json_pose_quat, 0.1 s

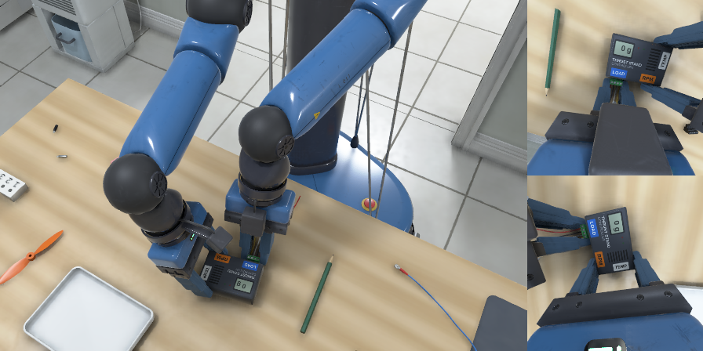R 479 -324 821, 13 30 -94, 90 -44 -2, 60. L 460 -248 819, 28 -13 -95, -42 -91 0, 20. Camera 808 -284 1519, -58 8 -81, 16 99 -1
{"right": {"position": [0.479, -0.324, 0.821], "rotation": [0.096, -0.837, -0.521, -0.138], "gripper": 0.060}, "left": {"position": [0.460, -0.248, 0.819], "rotation": [0.033, 0.965, -0.210, 0.154], "gripper": 0.020}}

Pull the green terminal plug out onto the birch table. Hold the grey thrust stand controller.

{"right": {"position": [0.484, -0.327, 0.821], "rotation": [0.085, -0.845, -0.509, -0.142], "gripper": 0.051}, "left": {"position": [0.455, -0.246, 0.818], "rotation": [0.032, 0.969, -0.199, 0.145], "gripper": 0.010}}
